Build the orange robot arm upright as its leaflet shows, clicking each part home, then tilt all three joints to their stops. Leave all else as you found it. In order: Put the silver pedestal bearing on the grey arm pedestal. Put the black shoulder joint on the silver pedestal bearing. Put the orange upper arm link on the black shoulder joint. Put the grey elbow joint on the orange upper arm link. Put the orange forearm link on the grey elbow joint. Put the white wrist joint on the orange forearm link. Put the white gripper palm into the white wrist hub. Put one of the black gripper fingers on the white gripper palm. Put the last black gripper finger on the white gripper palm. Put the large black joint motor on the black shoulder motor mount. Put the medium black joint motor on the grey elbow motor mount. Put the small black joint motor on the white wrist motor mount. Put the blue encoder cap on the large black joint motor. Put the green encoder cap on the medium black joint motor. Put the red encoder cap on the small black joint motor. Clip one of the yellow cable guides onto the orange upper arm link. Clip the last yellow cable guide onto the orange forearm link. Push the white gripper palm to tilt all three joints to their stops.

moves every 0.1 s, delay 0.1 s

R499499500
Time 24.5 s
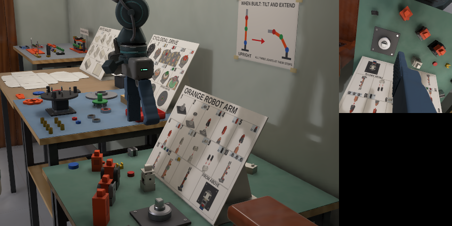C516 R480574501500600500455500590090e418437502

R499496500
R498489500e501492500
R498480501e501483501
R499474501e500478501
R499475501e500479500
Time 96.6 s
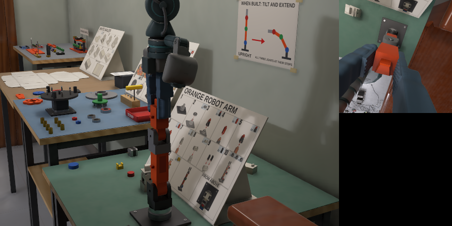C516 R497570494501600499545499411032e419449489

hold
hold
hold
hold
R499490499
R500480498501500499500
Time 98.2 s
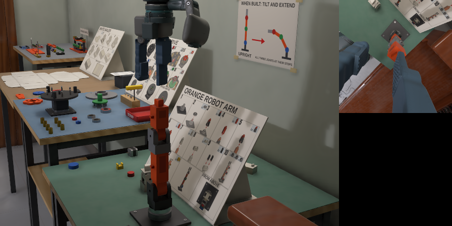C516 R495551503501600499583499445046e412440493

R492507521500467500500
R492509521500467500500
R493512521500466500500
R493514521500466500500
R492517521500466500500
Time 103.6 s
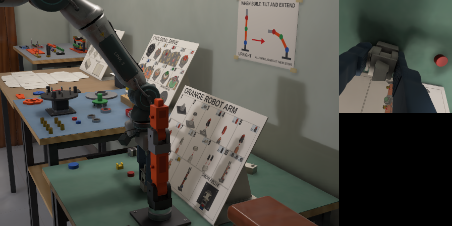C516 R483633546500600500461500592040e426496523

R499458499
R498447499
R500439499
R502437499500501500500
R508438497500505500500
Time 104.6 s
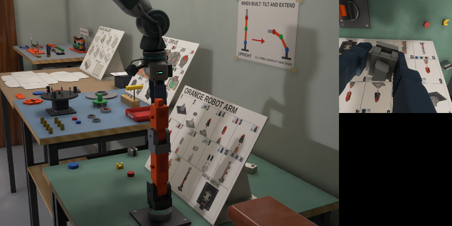C516 R495581542506600502483499599040e419460515

R535463478503523495500
R532463475504524496500
R527463470504527497500
R521464465503529498500
R511467460502531500500
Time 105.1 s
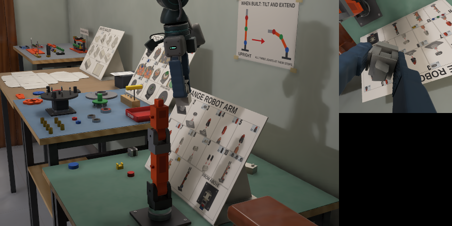C516 R512562528514599504529492595040e420456506

R500472456502532503500
R488477454502532505500
R479482454501531507500
R475486460500527507500
R476489467500522507500
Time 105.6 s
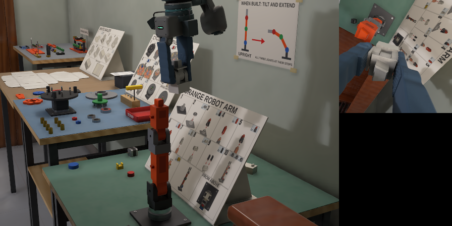C516 R509549504508600501577493563040e417447494

R480492476499516506500
R485495485499510504500
R491497493499505502500
hold
hold
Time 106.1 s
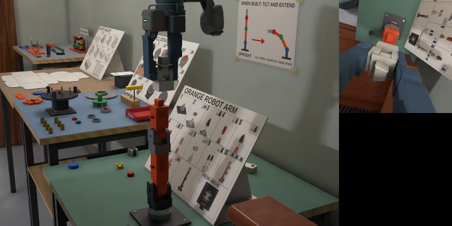C516 R501547495501600499590499545040e414442489

hold
hold
hold
R498498501
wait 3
R495504508
R492510514501500501500
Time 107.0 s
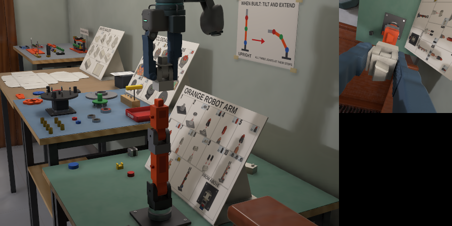C516 R501547495501600499589499545040e414442489

R492513514
R495512507
R497507502
hold
R498498501
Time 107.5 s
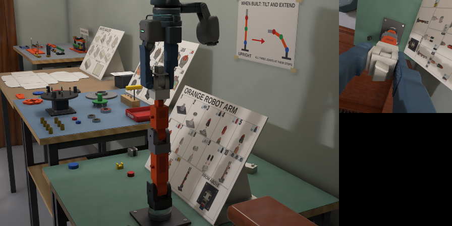C516 R499553500500600500589500545040e415444491

R498498501
hold
R498501500499500500500
R498503500
R498504501499500499500
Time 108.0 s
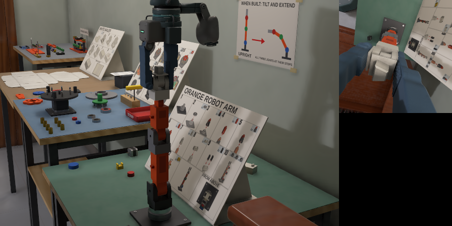C516 R499554500500600499589500545040e415444492

R499504501
R499504500
R498504500
R498503500
R498503501
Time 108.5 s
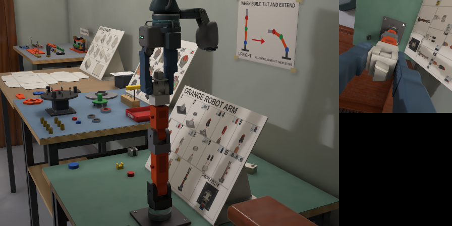C516 R499557500501600499589500545040e416445492

R498504501
R499504500
R499505500
R498507500
R498509500
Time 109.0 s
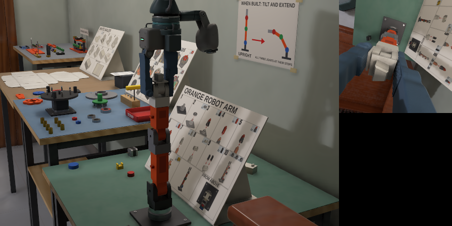C516 R499558500500600499589500545040e417446492

R498511500
R498513500
R498515500
R499499500500500500500
hold
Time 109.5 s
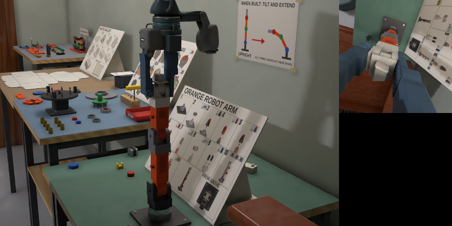C516 R499558500500600499589501545040e417447492

R498499500
hold
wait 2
R498498500
R498497500
hold
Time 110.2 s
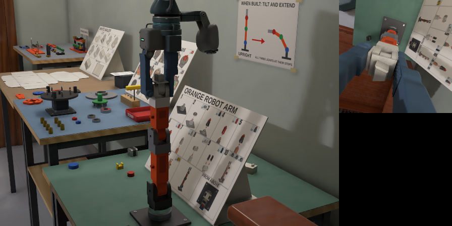C516 R499558500500600499589500545040e416446492

hold
R498497501500500500512
hold
hold
hold
hold
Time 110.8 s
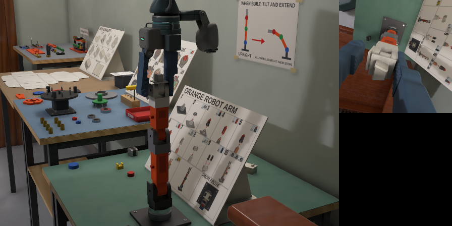C516 R499557500500600499589500545052e416445492

hold
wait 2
R500490501
R502481501500500499500
R502471502
R499466502500499500500
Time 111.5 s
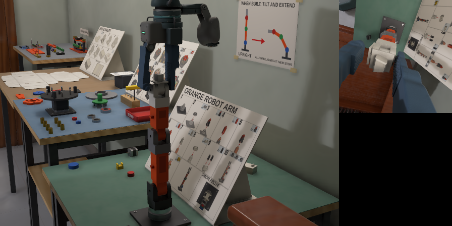C516 R500553500501600499589500545052e415444492

R496468509500493500500
R494475518500485500500
R493483528500476500500
R492489535500469500500
R491496539500466501500
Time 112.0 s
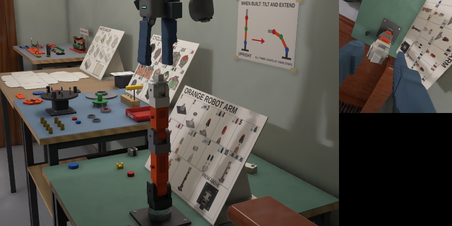C516 R498540509501600499574500567052e411439495

R490502539500465501500
R490512539500465500500
R490520539500465500500
R490527538500466500500
R491531536501468500500
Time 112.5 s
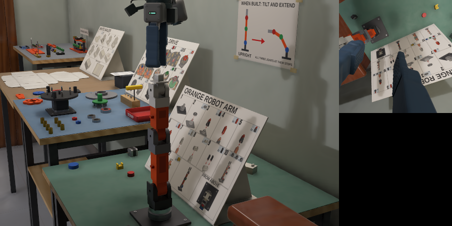C516 R494546530501600499518501598052e410441505

R492531531501472500500
R494527525501478500500
R495520518500484500500
R495514512500489500500
R497506506
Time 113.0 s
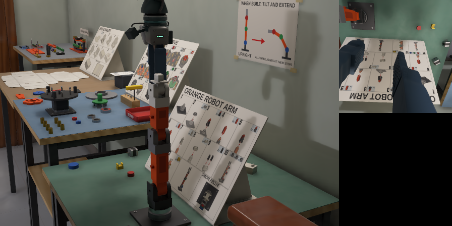C516 R492560544500600499476501597052e413449514

hold
R499498499501500500500
hold
hold
R499499500
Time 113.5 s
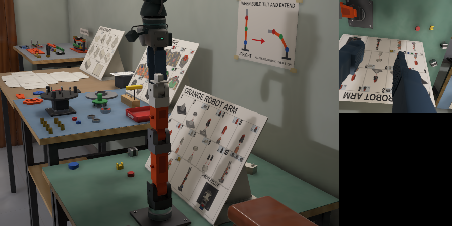C516 R491561545500600500473500596052e413450515

hold
R499499499
hold
R499499499
hold
R499499500
hold
B502499500
B509498500
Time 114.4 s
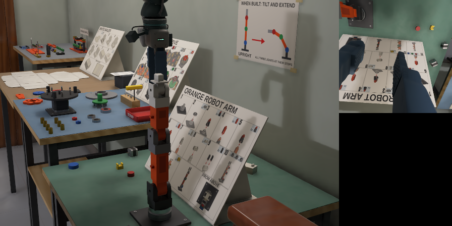C516 R491562545500600500473500596052e414450515

B519496500
B529493500
B538490500
B546489500
B552487499
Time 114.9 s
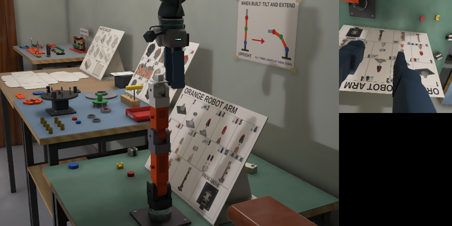C516 R505562548500600500473500596052e426451517

B556486499
R499498499 B558486500
B559486500
B558485499
B556486499
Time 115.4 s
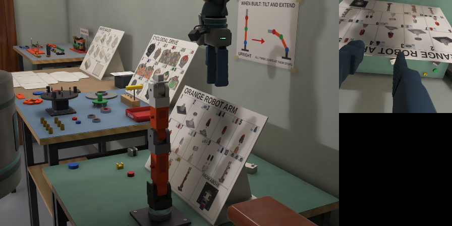C516 R536562555500600500473500596052e455450524

B551488500
B544489500
B536491500
B527493500
B517496500
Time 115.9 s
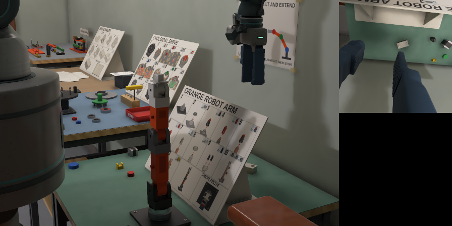C516 R560562559500600500473500596052e480450529

B507498500
hold
hold
hold
hold
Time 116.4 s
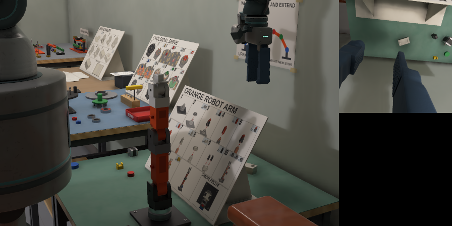C516 R562561560500600500474500596052e484450530

R498508507500494500500
R495517516500486500500
R493530525500478500500
R492538531500474500500
R492545531500474499500
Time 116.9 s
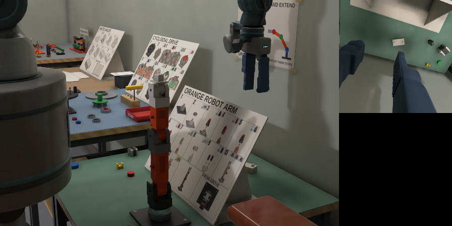C516 R561571568499600500452500587052e486455534

R493547527500477499500
R493551520501482500500
R495553514501487500500
R497555507501493499500
R498554503
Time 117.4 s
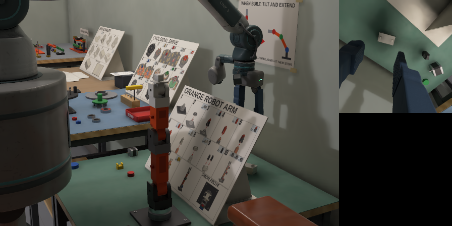C516 R559599580499600500425500566052e490475544

R499550500
R499543499
R499532499500500499500
R499521499
R499509500
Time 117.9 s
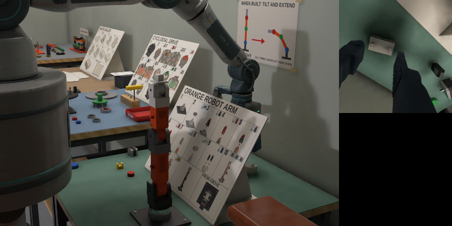C516 R558622580500600499424500565052e493495546

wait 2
R499499499
R499499499
hold
R499498499
R499498498
hold
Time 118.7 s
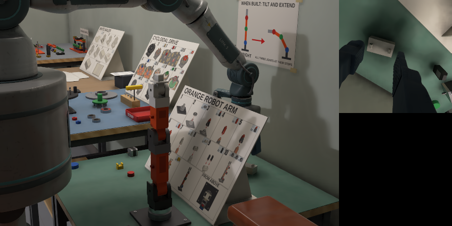C516 R558623580500600500424500565052e493498546

hold
hold
R500508500501500500516
R500517501
R500521500
R500518500500499500500
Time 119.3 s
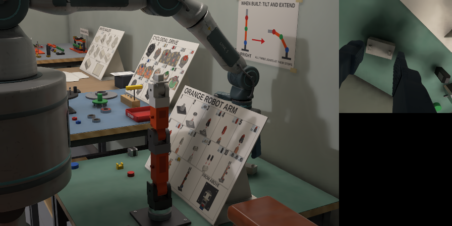C516 R559627580500600500424500565053e493502546

R499517499
R499515499
R500512498
R501508498
R500504498
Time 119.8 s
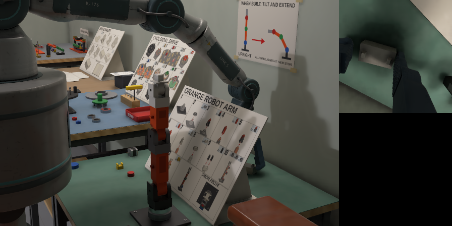C516 R559637580499600500423499564068e493512546

hold
hold
hold
R498498499500500500460
R499498499500500500460
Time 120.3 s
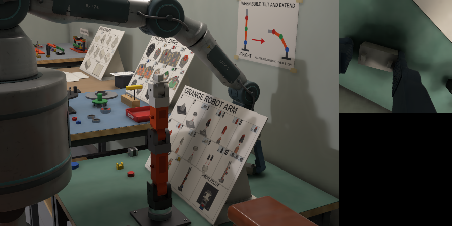C516 R559638580500600500423500564068e493514545

R499498500500500500460
R499499500500500500460
R498499499500500500490
R498499499500500500490
R499499499500500500490
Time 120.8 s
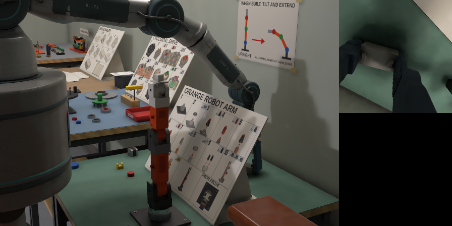C516 R559638580500600500423500564055e493514546

hold
hold
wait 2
R499488498
R500476496501501500500
R503462492501502500500
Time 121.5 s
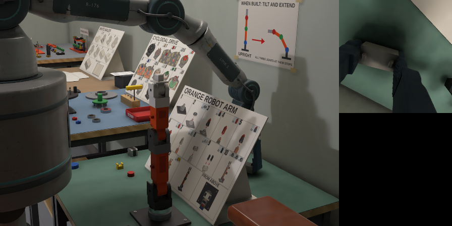C516 R560635579500600500424500564055e493512546

R505456486500503500500
R507451481500503500500
R506450479500503500500
R505449478500503500500
R504449478500503500500
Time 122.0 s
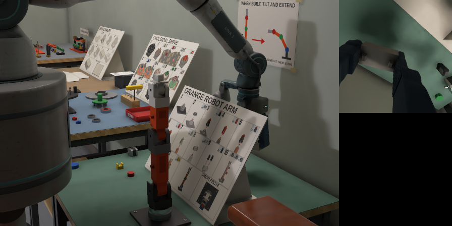C516 R563612571501600502427500568055e495489541

R502450477500504499500
R500450476500504499500
R498451475500504499500
R496451474500503499500
R493452473500503499500
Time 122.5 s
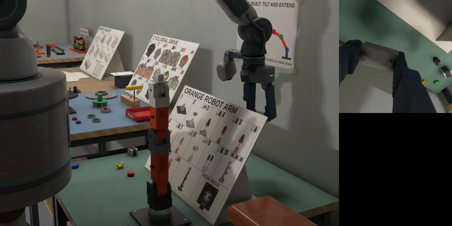C516 R563586558504600502432501573055e491464532

R490453473500504499500
R487455472500504499500
R485457471500504499500
R481459470500504499500
R477461470500504500500
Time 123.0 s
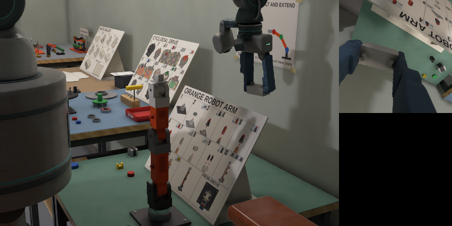C516 R557563544507600503437502578055e481442522

R473464469500504500500
R470466469500504501500
R466470470499504501500
R463474471499504501500
R459478471499504502500
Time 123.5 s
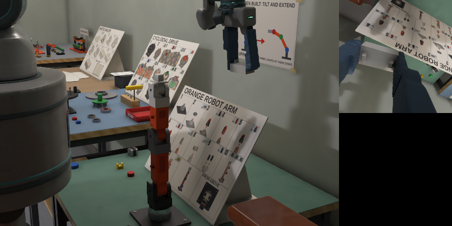C516 R541546527508600503443502582055e466423512

R456481472499504503500
R454484474499504503500
R453487476499504503500
R451491477499504503500
R451494479500504504500
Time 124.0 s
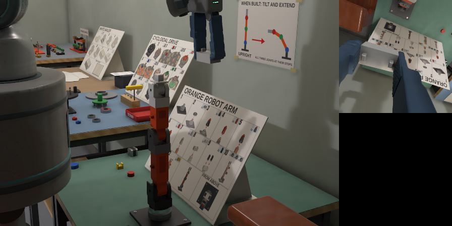C516 R518537514505600502449501586055e447410504

R455496482500503504500
R462498486499503503500
R471499491499502503500
R479499495
R489499497
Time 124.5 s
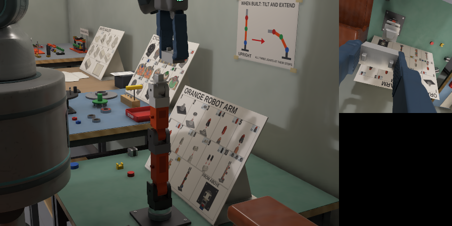C516 R498536506500600502453498588055e432405501

hold
hold
hold
R498499500500501500500
R498499500
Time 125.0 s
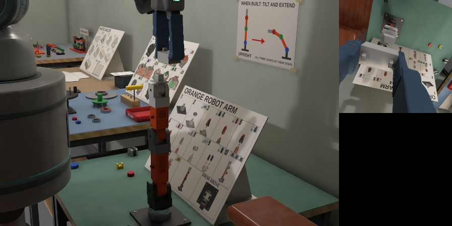C516 R497536506499600501453498588055e431404500

R494502499
R486507498499500499500
R483512497
R487514497
R494511498
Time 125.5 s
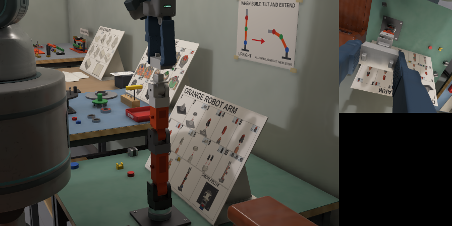C516 R492540505500600501454499589055e430404500

R498505500
hold
R498499500
hold
R499500500
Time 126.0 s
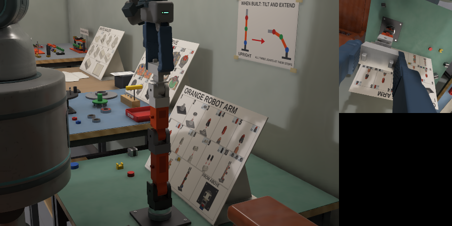C516 R491543504500600501454499589055e432405500

R499502500
R499504500
R499504500
R499504500
R498504500
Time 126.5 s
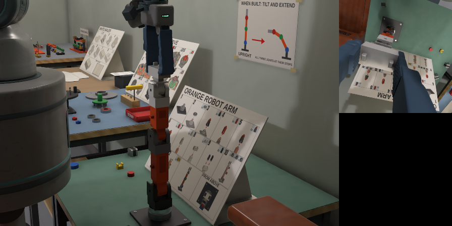C516 R491545504500600501454499589055e433405500

R498504500
R499504500
R499504500
R499504500
R498505500
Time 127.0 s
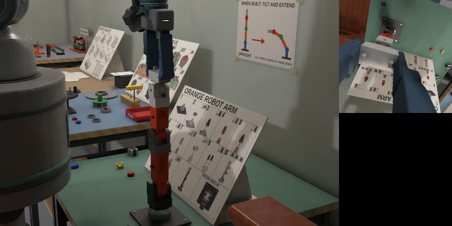C516 R491547504500600500454500589055e436406501

R498507500
R498509500
R498510500
R500499500500500500500
R499499500501500501500
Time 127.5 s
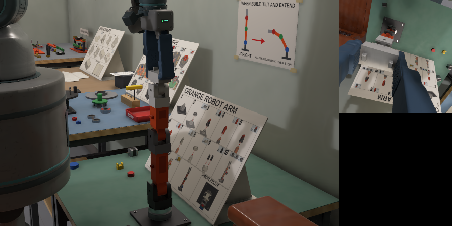C516 R491548504501600499454501589055e436406501

hold
hold
hold
hold
R498498500501500500500
R498497500
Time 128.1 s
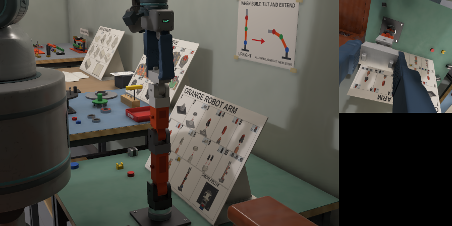C516 R492548504500600500454500589055e436406501

hold
hold
R498499500
hold
hold
hold
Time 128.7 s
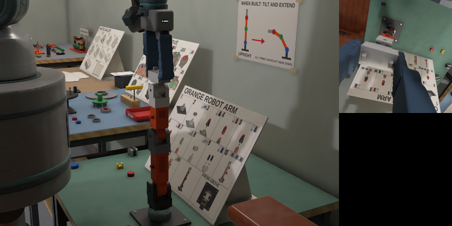C516 R491547504500600501454499589055e436406500

R499499500500500500512
hold
hold
hold
hold
hold
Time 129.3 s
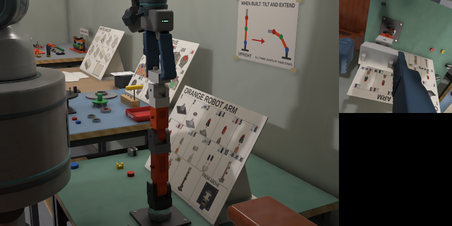C516 R491547504500600501454499589067e436406501

hold
hold
R498499501
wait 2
R498489501
R498478502500501500500
R497471500500504501500
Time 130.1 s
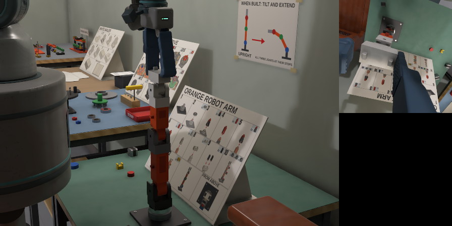C516 R491545505500600501454499589067e434405501

R496472495501509502500
R494477486503517504500
R492484479505525505500
R491491475505530506500
R490496474504531508500
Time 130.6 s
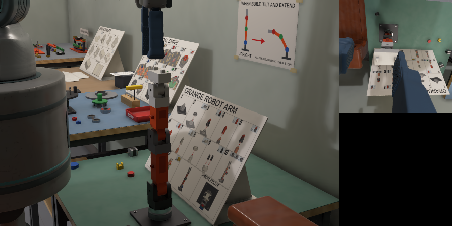C516 R488533498496600507483493598067e424403498

R490502474503532509500
R490509474502532510500
R490517474501531510500
R490524474501530510500
R490533474501530511500
